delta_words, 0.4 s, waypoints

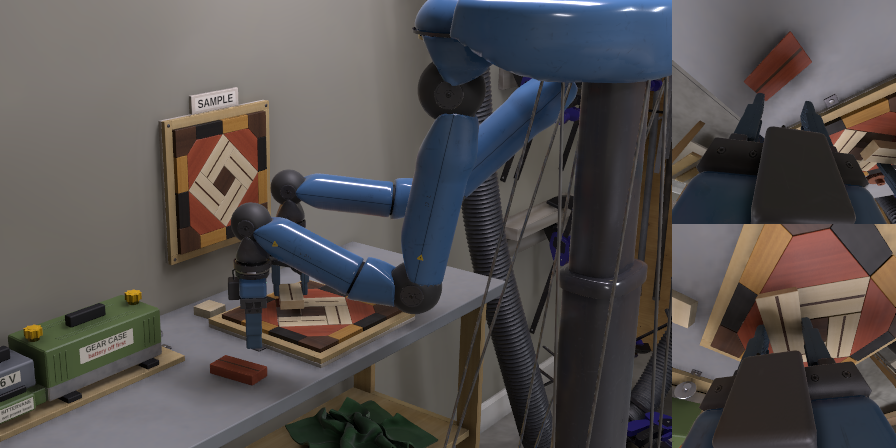R -96 782 2032, 0 100 0, 99 0 12, 49. L -154 779 1777, 0 100 1, -10 -1 100, 54. Base. Camera 852, 0 30 95, 100 0 0

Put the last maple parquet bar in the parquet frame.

R left 4 down 5 near 7 cw 1 close 10 L right 0 B500500500
